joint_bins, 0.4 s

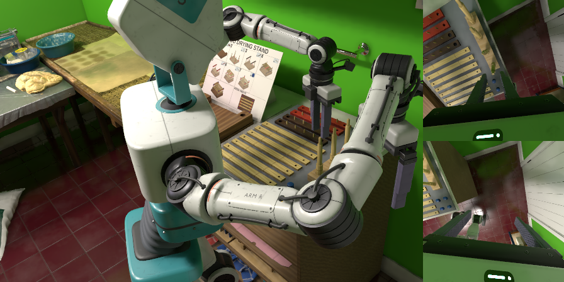R joints 120 54 -93 94 110 -110 44, 439 -301 318, 0 0 -100, 0 -100 0, 128. L joints 120 17 -115 83 120 -80 64, 493 75 210, 0 0 -100, 13 -99 0, 38. Torso joints 325. Base. Camera 1 -882 923, 13 82 -56, 96 -24 -13

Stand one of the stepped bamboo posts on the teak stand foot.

128 128 128 129 128 128 128 255 112 127 116 135 115 151 136 67 129 128 128 128
